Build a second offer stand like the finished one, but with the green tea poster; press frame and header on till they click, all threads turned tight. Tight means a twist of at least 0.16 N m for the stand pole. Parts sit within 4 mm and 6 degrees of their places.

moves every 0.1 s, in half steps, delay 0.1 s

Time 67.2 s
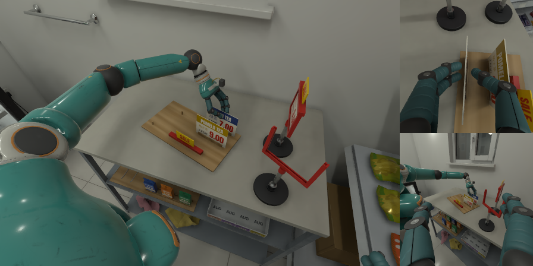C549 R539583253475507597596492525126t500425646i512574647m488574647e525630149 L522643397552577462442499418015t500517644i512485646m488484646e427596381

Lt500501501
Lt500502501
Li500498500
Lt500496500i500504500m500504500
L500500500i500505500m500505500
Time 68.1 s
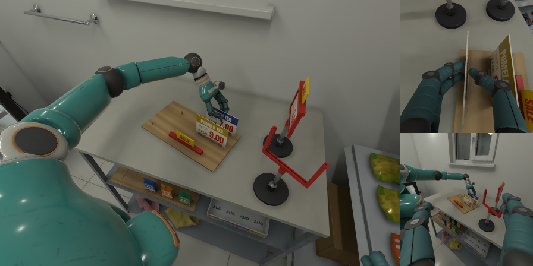C549 R539583253475507597596492525126t500425646i512574647m488574647e525630149 L522645397552577463442500418005t500512645i512489647m488490647e427597381

Lt500495500i500506500m500505500
Lt500495500m500504500
Lt500495498i500504498m500504498
Lt500486492i500511494m500512494
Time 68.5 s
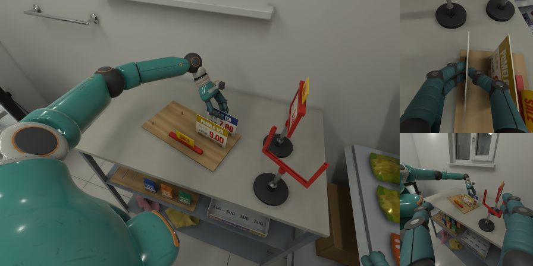C549 R539583253475507597596492525126t500425646i512574647m488574647e525630149 L522645397552577463442500418000t500509646i512493648m488493648e427597381

Lt500478486i500518490m500518490
Lt500476485i500520489m500519489
L500498500i500520489m500520489
L500490500
L500476500
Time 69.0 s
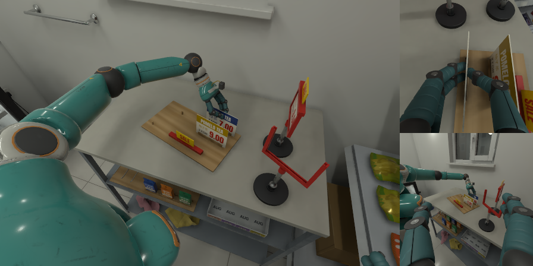C549 R539583253475507597596492525126t500425646i512574647m488574647e525630149 L522645397552577463442500418000t500507645i512494646m488494646e427597381

L500454500
L501432498
L508416494
L516408487e510452503
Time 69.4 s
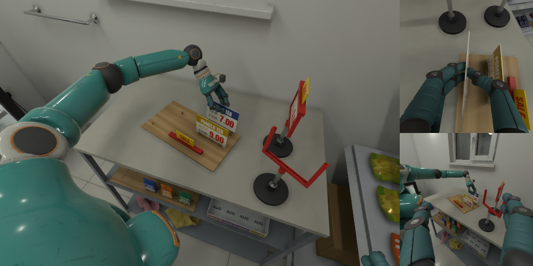C549 R539583253475507597596492525126t500425646i512574647m488574647e525630150 L522635397552577463442500418000t500507645i512494646m488494646e427592382

L529408478
L540414468503502500500
L550428456503506500500
L558436450501508498500
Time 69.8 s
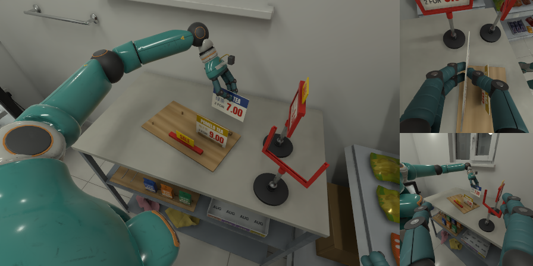C549 R539583253475507597596492525126t500425646i512574647m488574647e525630149 L528616392552577463442500419000t500507645i512494646m488494646e431583382

L565448445501508498500
L567454439503508497500
L566458435503508497500
L561458431503506497500
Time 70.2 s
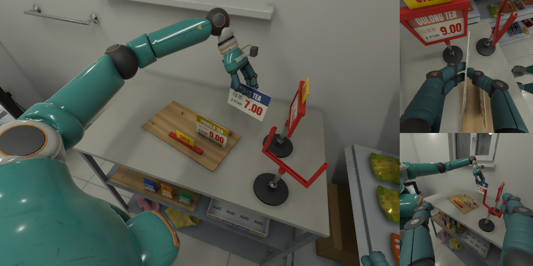C549 R539583253475507597596492525126t500425646i512574647m488574647e525630149 L542603380551577460437502423000t500507645i512494646m488494646e444578379

L555458426501506498500
L550458422501508498500
L544460420501506498500
L537460416503506497500
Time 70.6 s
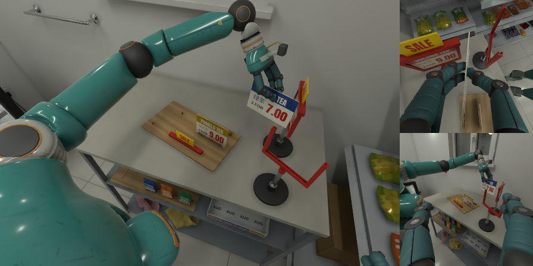C549 R539583253475507597596492525126t500425646i512574647m488574647e525630149 L554594363549577458432504426000t500507645i512494646m488494646e456574374

L531458414503508497500
L528460414501508498500
L527462413501506498500
L524464419501506498500
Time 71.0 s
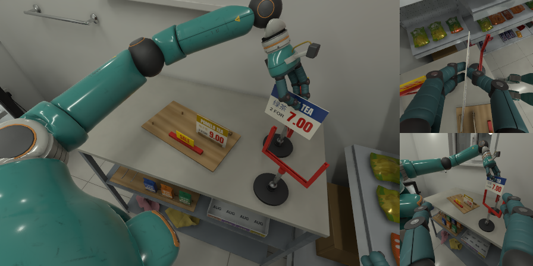C549 R539583253475507597596492525126t500425646i512574647m488574647e525630149 L561585344548577457428506430000t500507645i512494646m488494646e465569368

L520470436501506498500
L513480456
L505490478
hold
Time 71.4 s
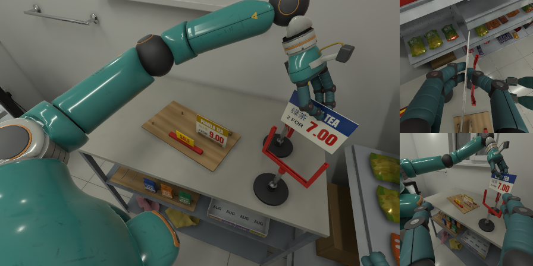C549 R539583252475507597596492525126t500425646i512574647m488574647e525630149 L566579329547577456426507433000t500507645i512494646m488494646e471565362

hold
L490500494498502499500e489496507
L479504488497504500500e484500513
L476508488
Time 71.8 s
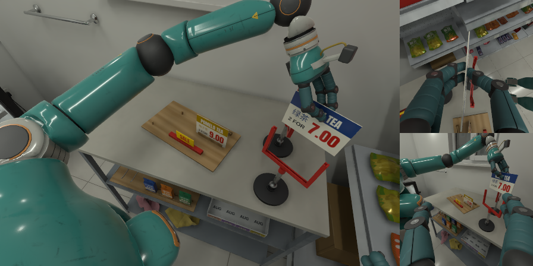C549 R539583253475507597596492525126t500425646i512574647m488574647e525630150 L565578328547576455426507433000t500507645i512494646m488494646e470564363

L482518490499502502500
L490514494
L497514497500502500500
L500516500
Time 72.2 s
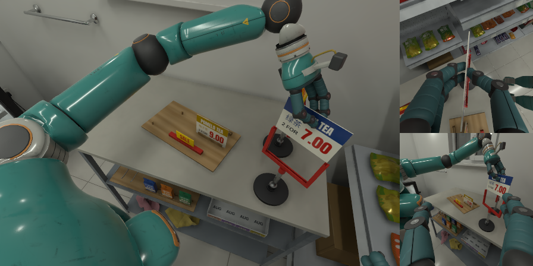C549 R539583253475507597596492525126t500425646i512574647m488574647e525630150 L561581326546576454425506435000t500507645i512494646m488494646e467566365

L500516500
hold
hold
hold
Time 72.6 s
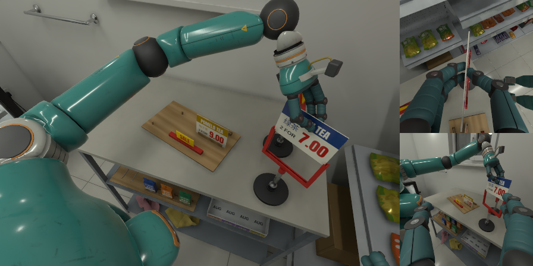C549 R539583253475507597596492525126t500425646i512574647m488574647e525630149 L561584326545576454424506435000t500507645i512494646m488494646e467568366

L500518500
L500536500
L500552500
L500558500
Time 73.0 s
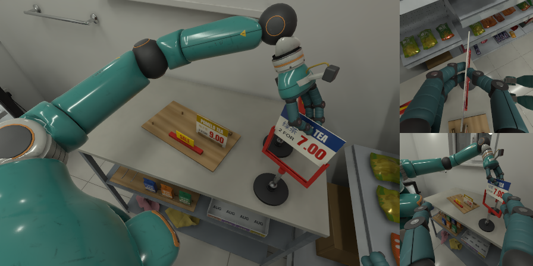C549 R539583253475507597596492525126t500425646i512574647m488574647e525630149 L561588326545576454424506435000t500507645i512494646m488494646e467570366

L500562500
L500560500
L498554499
L500544497
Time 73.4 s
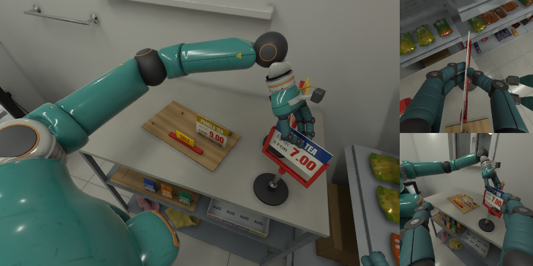C549 R539583253475507597596492525126t500425646i512574647m488574647e525630149 L561601326545576454424506435000t500507645i512494646m488494646e465577368

L501530498
L500520500
hold
hold
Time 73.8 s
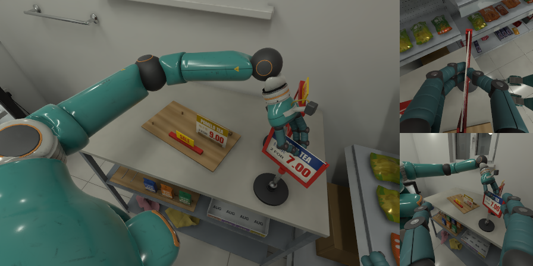C549 R539583253475507597596492525126t500425646i512574647m488574647e525630149 L561608326545576454424506435000t500507645i512494646m488494646e464581369

hold
Lt500488494i500511495m500510495
Lt500499500i500501500m500501500
L500498500t500501500i500499500m500499500
L500494500t500502500i500497500m500497500
L500484500t500503499i500497499m500496499
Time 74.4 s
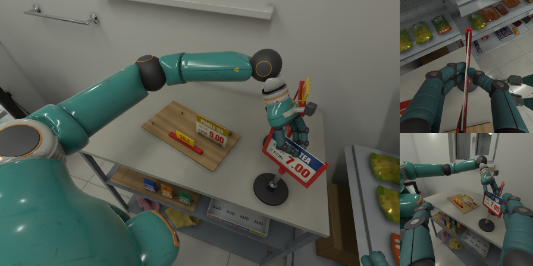C549 R539583253475507597596492525126t500425646i512574647m488574647e525630149 L561608326545576454424506435000t500509645i512492647m488493647e464581369

L500468500t500508500i500491500m500491500
L497440503t500515500i500486500m500486500
L488420505500498500500t500512500
L458430512499496502500t500507500
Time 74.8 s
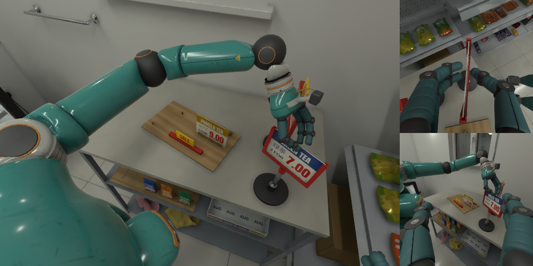C549 R539583253475507597596492525126t500425646i512574647m488574647e525630149 L561598326546576454424506435020t500520645i512483647m488483646e465577368

L429456521499496502500
L413490526497496500500
L406520528499494502500
L404534529499494502500e398510540
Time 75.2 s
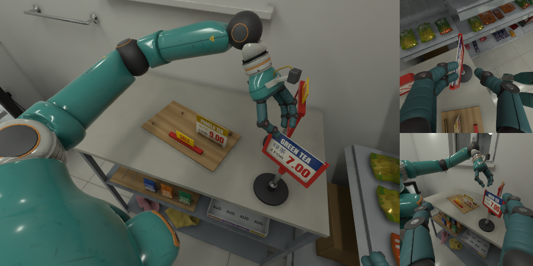C549 R539583253475507597596492525126t500425646i512574647m488574647e525630150 L545591331547576455427505432029t500524645i512477647m488477646e453573375

L406534530499496502500e395506531
L409534536497496503500
L413532541496494502500
L415536548497494503500
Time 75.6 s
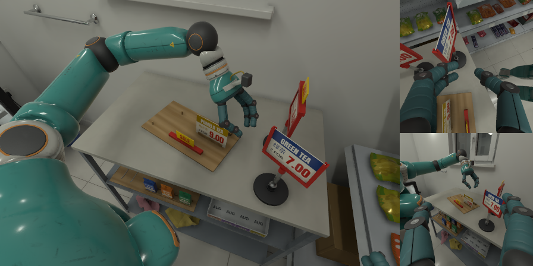C549 R539583252475507597596492525126t500425646i512574647m488574647e525630150 L524599338548576457430504429029t500524645i512477647m488477646e430575382

L416536552499494502500
L420536558499496502500
L424536564497496503500
L429536568497494503500
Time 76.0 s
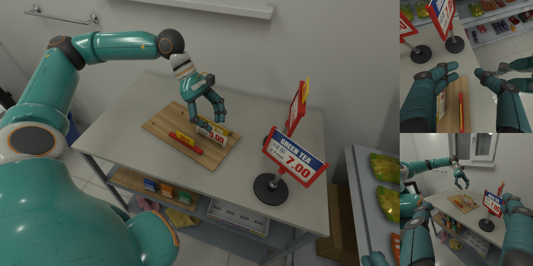C549 R539583253475507597596492525126t500425646i512574647m488574647e525630150 L504608352550576458434502425029t500524645i512477647m488477646e402573381

L432536571499494502500e427464475
L438542570499494502500
L442552566499494502500
L449570557499494502500
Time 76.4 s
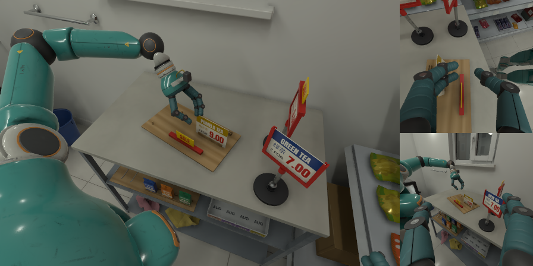C549 R539583252475507597596492525126t500425646i512574647m488574647e525630150 L492616366551576460437501422029t500524645i512477647m488477646e390567377

L458582546
L471590531
L482592519
L491574508
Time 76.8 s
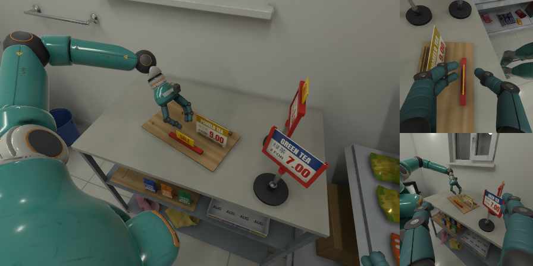C549 R539583253475507597596492525126t500425646i512574647m488574647e525630149 L484634375551576460439500421029t500524645i512477647m488477646e386568375

L496552502
L501528498
hold
L500500500
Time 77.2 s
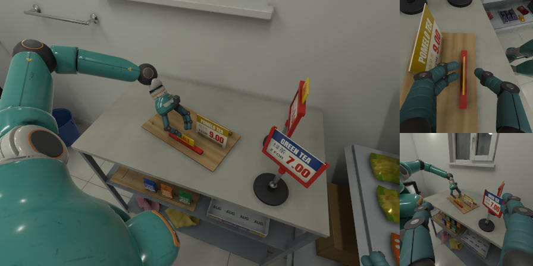C549 R539583253475507597596492525126t500425646i512574647m488574647e525630149 L483644375551576461439500421029t500524645i512477647m488477646e387574376

hold
L500502500t500497500i500504500m500504500
L503514503499498502500t500496500i500505500
L505528504t500496500i500505500m500504500
L505542504500498500500t500497499i500503499
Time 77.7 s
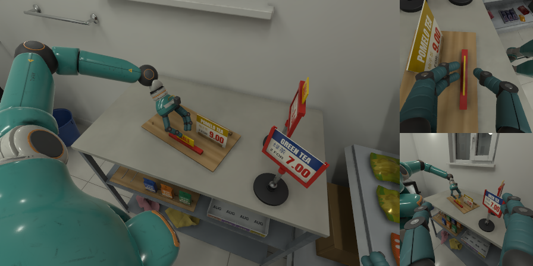C549 R539583252475507597596492525126t500425646i512574647m488574647e525630150 L483646376551576461439500420023t500521645i512481647m488480646e387575377

L503552503500496500500t500487496i500510497m500510497
L502544501t500497499i500503499m500502499
L500530500t500490496i500509497m500508497e506510502
L498516499t500505503i500496502m500497502
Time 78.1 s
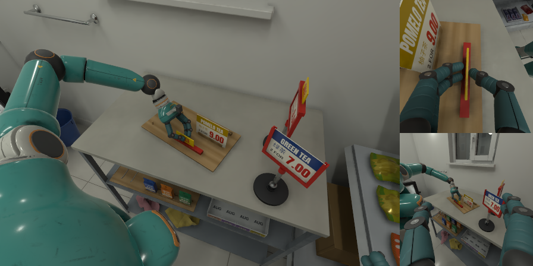C549 R539583253475507597596492525126t500425646i512574647m488574647e525630149 L484656377552576461441499419010t500513643i512487645m488486645e389582378

hold
hold
Lt500503501
Lt500496500i500504500m500504500
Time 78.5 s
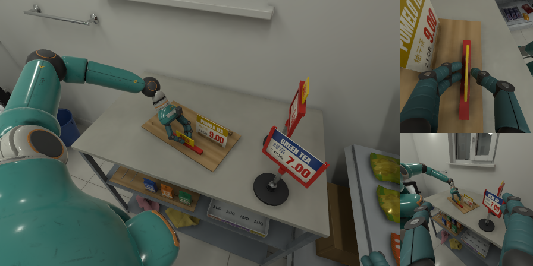C549 R539583253475507597596492525126t500425646i512574647m488574647e525630149 L484657376552576462441499419016t500517646i512484647m488484647e389582378

Lt500495500i500505500m500505500
Lt500495500i500505500m500505500
Lt500495500i500505500m500505500
Lt500495500i500505500m500505500
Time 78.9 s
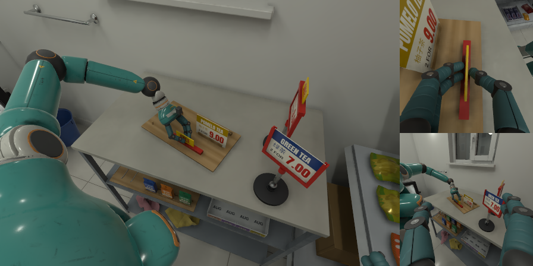C549 R539583253475507597596492525126t500425646i512574647m488574647e525630149 L484657376552576462441499419007t500513646i512488647m488488647e389582378

Lt500495500i500505500m500505500
L500498500t500497500i500506500m500506500
L500488500t500492496i500506497m500506497
L502476501t500478487i500517491m500517491
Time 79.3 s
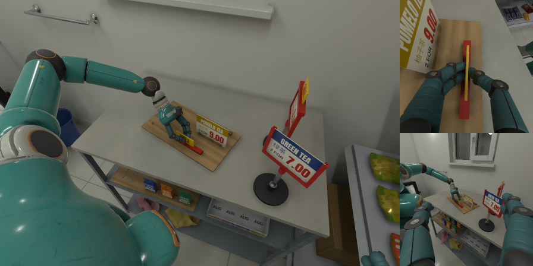C549 R539583253475507597596492525126t500425646i512574647m488574647e525630150 L484657376552576462441499419001t500510646i512492648m488492648e389582378

L504452498t500466475i500526483m500526483
L506430492t500465473i500528482m500528482
L517418477500502500500t500465474i500529482m500529482
L532416462t500466475
